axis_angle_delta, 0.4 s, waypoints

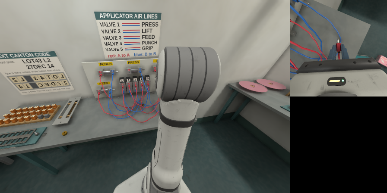R 407 -326 149, 9 -48 -87, -98 -19 1, 15. Base. Head -29 37. Camera 0 107 601, 70 -39 -60, -49 -87 0

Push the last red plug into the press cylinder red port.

position: 6.1 10.4 9.2; rotation: 0.04 0.00 1.00 22.8; gripper: 0.0
base: 0.0 0.0 0.0
